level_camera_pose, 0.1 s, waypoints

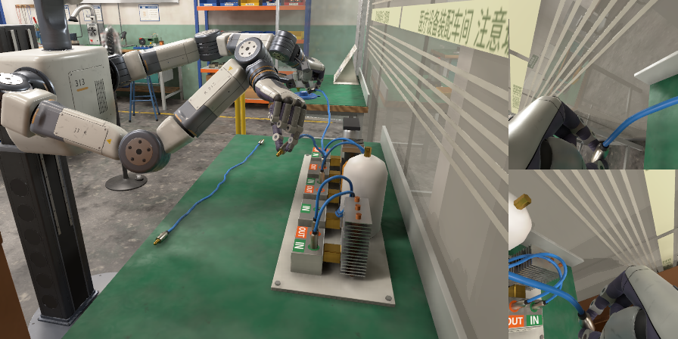R 60 246 717, -10 89 -45, 66 -28 -70, 2, tips 15 35 124, 17 58 126, 6 45 62, -10 43 56, -22 42 51. L 203 247 1319, 9 90 44, -88 27 -38, 3, tips 15 -34 124, 16 -58 125, 6 -45 63, -10 -43 56, -22 -42 51. Base. Camera 1278, 0 38 92, 100 0 0
R515561429490589455566472430002t500500500i500500500m500500500r500500500l500500500 L551562580509590544412527462003t500500500i500500500m500500500r500500500l500500500 B500500500

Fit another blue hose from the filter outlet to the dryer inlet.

R520561431492592461560473425000t504529487i504471486r500499500 L553561576508592538415526455000t501487496i502513495r500501501l501501501
